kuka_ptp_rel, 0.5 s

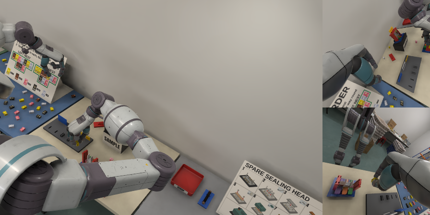R joints 75 28 -81 102 106 -82 -87, 468 59 145, -1 11 -99, -91 42 6, 0, tips 21 43 153, 24 71 155, 9 55 81. L joints 91 77 -80 112 92 -54 -7, 619 356 320, 0 0 -100, -76 65 0, 16, tips 22 -32 153, 23 -84 155, 9 -54 93. Torso joints 547. Base. Camera -224 -643 1274, 69 30 -66, 53 -83 17

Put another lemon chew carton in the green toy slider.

R: PTP_REL {A1 0.78, A2 2.46, A3 -1.11, A4 -0.41, A5 1.23, A6 -8.14, A7 -12.54}
